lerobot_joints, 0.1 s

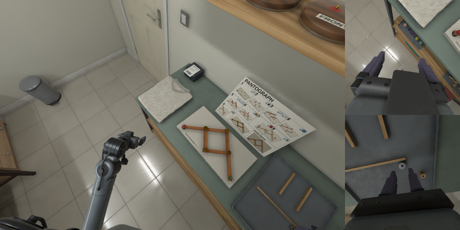R joints 74 106 -128 97 -36 -1 -63, 124 -635 78, 0 0 -100, -62 -78 0, 33. L joints -27 -1 4 132 -7 -77 3, 369 260 157, 47 2 -88, 1 -100 -2, 94. Torso joints 570. Base. Camera 220 14 861, 42 10 -90, 23 -97 0
{"right_j1.pos": 73.8, "right_j2.pos": 106.3, "right_j3.pos": -128.0, "right_j4.pos": 97.2, "right_j5.pos": -36.4, "right_j6.pos": -1.2, "right_j7.pos": -63.0, "right_grip.pos": 35, "left_j1.pos": -26.8, "left_j2.pos": -1.1, "left_j3.pos": 4.0, "left_j4.pos": 132.3, "left_j5.pos": -7.0, "left_j6.pos": -77.3, "left_j7.pos": 3.4, "left_grip.pos": 100, "t1.pos": 569.6, "forward.pos": 0.0, "left.pos": 0.0, "turn_left.pos": 0.0}

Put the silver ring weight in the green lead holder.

{"right_j1.pos": 72.4, "right_j2.pos": 104.0, "right_j3.pos": -129.7, "right_j4.pos": 95.8, "right_j5.pos": -33.2, "right_j6.pos": -0.6, "right_j7.pos": -61.7, "right_grip.pos": 35, "left_j1.pos": -26.7, "left_j2.pos": -1.1, "left_j3.pos": 4.0, "left_j4.pos": 132.2, "left_j5.pos": -7.0, "left_j6.pos": -77.3, "left_j7.pos": 3.4, "left_grip.pos": 100, "t1.pos": 570.0, "forward.pos": -0.1, "left.pos": -0.1, "turn_left.pos": 0.0}
